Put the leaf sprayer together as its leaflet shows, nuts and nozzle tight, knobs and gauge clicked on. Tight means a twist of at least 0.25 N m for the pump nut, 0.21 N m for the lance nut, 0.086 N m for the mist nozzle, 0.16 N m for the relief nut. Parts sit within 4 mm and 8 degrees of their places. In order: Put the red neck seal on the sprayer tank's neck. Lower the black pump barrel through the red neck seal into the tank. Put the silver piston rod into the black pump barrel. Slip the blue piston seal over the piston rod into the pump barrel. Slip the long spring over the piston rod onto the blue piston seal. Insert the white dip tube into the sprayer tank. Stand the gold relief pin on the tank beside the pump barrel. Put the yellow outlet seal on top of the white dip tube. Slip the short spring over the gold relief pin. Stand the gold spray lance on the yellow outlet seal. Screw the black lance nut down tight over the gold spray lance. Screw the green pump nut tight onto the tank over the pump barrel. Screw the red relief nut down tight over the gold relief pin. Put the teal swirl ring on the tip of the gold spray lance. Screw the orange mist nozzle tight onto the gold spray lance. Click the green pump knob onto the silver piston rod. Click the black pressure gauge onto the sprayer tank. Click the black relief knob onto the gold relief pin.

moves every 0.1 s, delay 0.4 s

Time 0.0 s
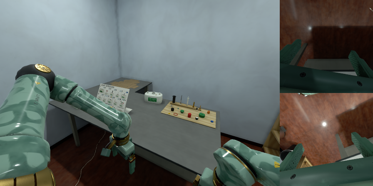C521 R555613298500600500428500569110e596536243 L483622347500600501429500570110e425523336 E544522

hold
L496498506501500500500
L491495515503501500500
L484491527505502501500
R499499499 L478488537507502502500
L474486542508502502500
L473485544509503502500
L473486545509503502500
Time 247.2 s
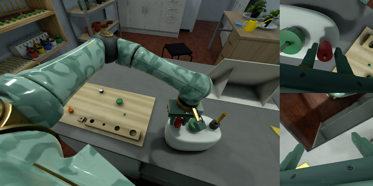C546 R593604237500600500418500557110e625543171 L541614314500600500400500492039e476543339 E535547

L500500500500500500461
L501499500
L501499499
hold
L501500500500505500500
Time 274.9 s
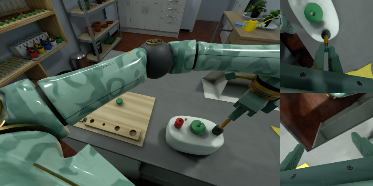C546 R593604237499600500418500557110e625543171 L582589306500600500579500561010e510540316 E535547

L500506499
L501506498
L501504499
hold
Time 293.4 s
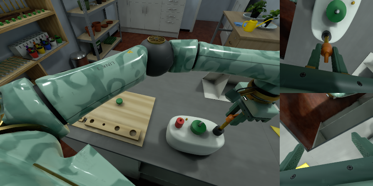C546 R593604237500600500418500557110e625543172 L582594306500600499507500600024e510538316 E535547

L499502500501518500500
L499502500500532500500
L499502500500544501500
L499502500501549501500
L500501500500550500500
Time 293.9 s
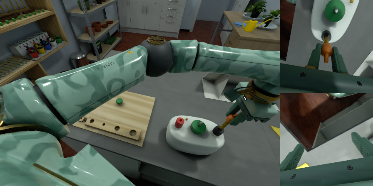C546 R593604237499600500418500557110e625543171 L582594306500600500520500598024e510539316 E535547

L500501500500550500500
L500501500500551500500
L500501500500550500500
L500501500500551500500
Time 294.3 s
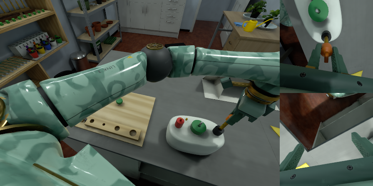C546 R593604237499600500418500557110e625543171 L582594306500600500578500563024e511544316 E535547

L500500500500550500500
L500500500501550500500
L500500500501551501500
L500500500500550501500
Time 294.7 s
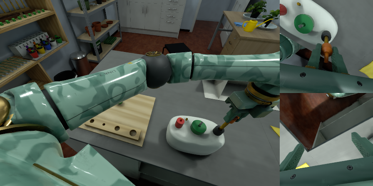C546 R593604237500600500418500557110e625543171 L582594306500600500600500492024e511548315 E535547

L500500500500549501500
L500500500501550501500
L500499500501550500500
L500499500501549500500
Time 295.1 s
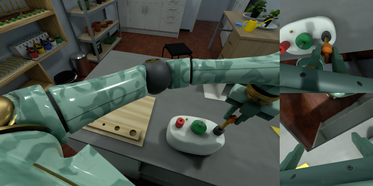C546 R593604237500600500418500557110e625543171 L582594306500600500567500426024e511552313 E535547

L499499499501549501500e501503497
L499499499501546501500
L499499500501529501500
hold
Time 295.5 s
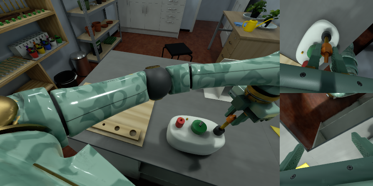C546 R593604237499600500418500557110e625543171 L582594306500600500498500400024e512556311 E535547

hold
L500499500501500500500
hold
hold
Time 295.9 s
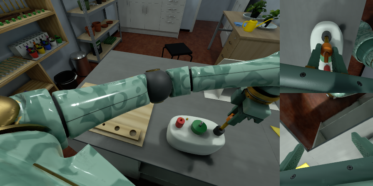C546 R593604237499600500418500557110e624543171 L582594306500600500455500411024e512557310 E535547

L499499500500500500512
hold
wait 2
L500500500500499500500
L500502500500492500500
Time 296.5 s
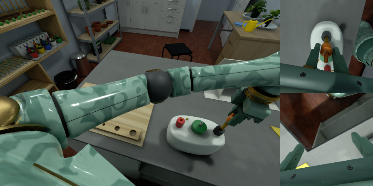C546 R593604237499600500418500557110e625543171 L582594306500600499455499411036e512557310 E535547

L500503499500482500500
L499502499500466499500
L499501500500453499500
L499500500500447500500
L499499500500446500500
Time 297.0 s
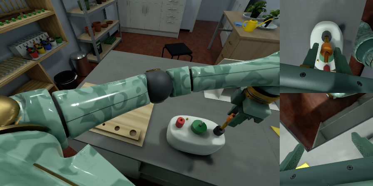C546 R593604237499600500418500557110e625543171 L582595306500600500463500407036e512557311 E535547

L500499500500445500500
L500499500500445499500
L499500499500446499500
L499500499500446500500
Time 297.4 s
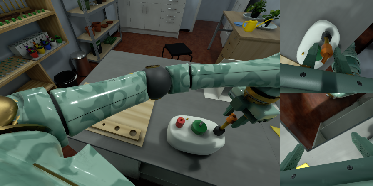C546 R593604237500600500418500557110e625543171 L582596306500600500532500405036e511553313 E535547

L499499500500446500500
L499499500500446499500
L499500500500445499500
L499500500500446500500
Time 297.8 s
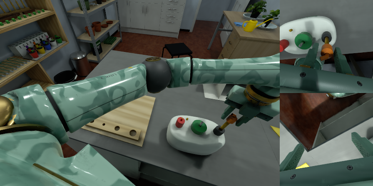C546 R593604237499600500418500557110e625543171 L582596306500600500592500460036e511549314 E535547

L500499499500446500500
L500499499500445500500
L499500499500445499500
L499500500500446499500
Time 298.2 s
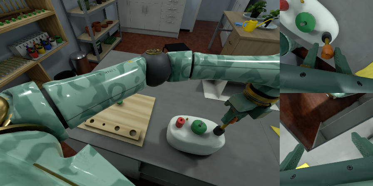C546 R593604237500600500418500557110e625543171 L582595306500600501592500540036e510544316 E535547

L499500500500446500500
L499499500500446500500
L499499500500446499500
L499500500500446499500
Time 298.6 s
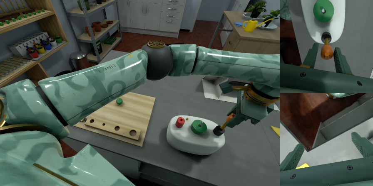C546 R593604237499600500418500557110e625543171 L582596306500600501532499595036e510539316 E535547

L499500500500446500500e501485497
L500500500500446500500
L500499500500446500500
L499499500500446499500
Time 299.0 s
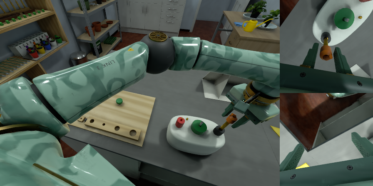C546 R593604237499600500418500557110e625543171 L582595306500600500452500588036e510534316 E535547

L499499500501445499500
L499500500501449500500
L499500499500468500500
hold
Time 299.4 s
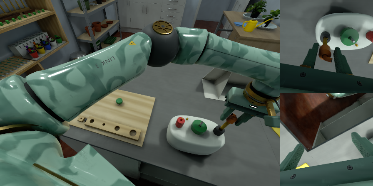C546 R593604237499600500418500557110e625543171 L582595306500600500403500525036e511528314 E535547

hold
L500499500500500500500
L500499500
L500500500500500500464
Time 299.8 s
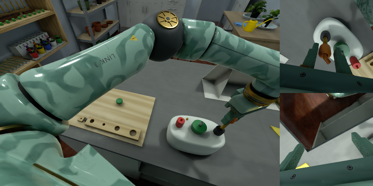C546 R593604237499600500418500557110e624543172 L582595306500600500406500466036e511525313 E535547

L501500500
L502500500
hold
L501500500500502500500
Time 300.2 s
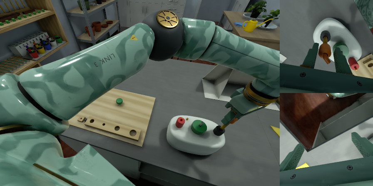C546 R593604237499600500418500557110e625543171 L582595306500600500406500466036e512525313 E535547

L501501500500509500500
L500502500500518500500
L500502500500534500500e500506502
L500502499499547501500
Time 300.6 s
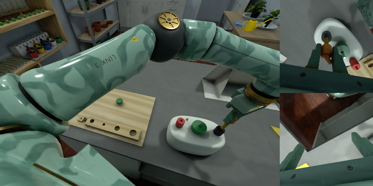C546 R593604237500600500418500557110e625543171 L583595306500600500406500466024e512526312 E535547

L500502499499554501500
L500502499499556501500
L500502499499555501500
L500501499500555501500
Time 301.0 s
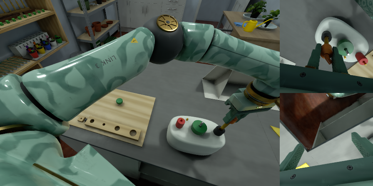C546 R593604237500600500418500557110e625543172 L583596306500600500400500503024e512529313 E535547

L499501499500556501500
L499501500500555501500
L499501500500555501500e501510500
L499501500500555502500
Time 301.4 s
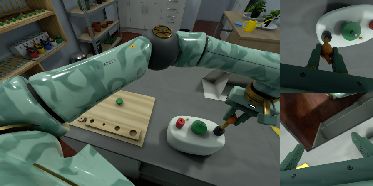C546 R593604237500600500418500557110e625543172 L583596306501600500435500576024e511535315 E535547

L500500500500555501500
L500500500500555501500
L499500500501555501500
L499500500501555501500
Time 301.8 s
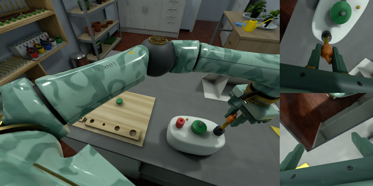C546 R593604237499600500418500557110e625543172 L583596306501600500512500599024e511539315 E535547

L500500500500555501500
L500499500500554501500
L500499500501554500500
L500499500500554500500
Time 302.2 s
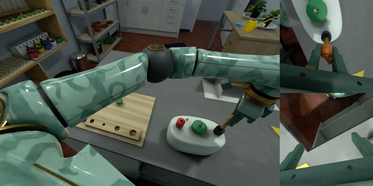C546 R593604237499600500418500557110e625543171 L583596306500600500587500549024e511545315 E535547

L500499499500555501500
L500499499501555500500
L499498500501555500500
L499498500501554501500
